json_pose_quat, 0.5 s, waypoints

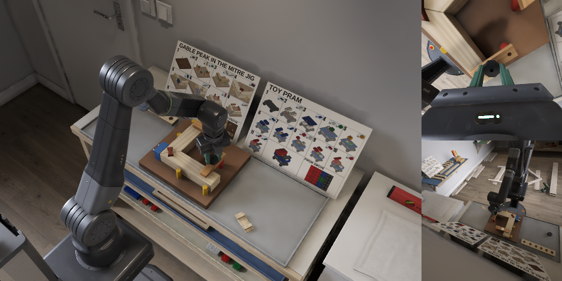R 527 -106 134, 0 0 -100, 87 -50 0, 34. Base. Camera -173 -611 1226, 53 39 -75, 59 -80 0
{"arm": {"position": [0.527, -0.106, 0.134], "rotation": [0.000, 0.866, 0.501, 0.000], "gripper": 0.034}, "base": [0.000, 0.000, 0.000]}

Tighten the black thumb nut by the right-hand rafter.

{"arm": {"position": [0.527, -0.107, 0.134], "rotation": [-0.001, 1.000, -0.023, 0.003], "gripper": 0.026}}
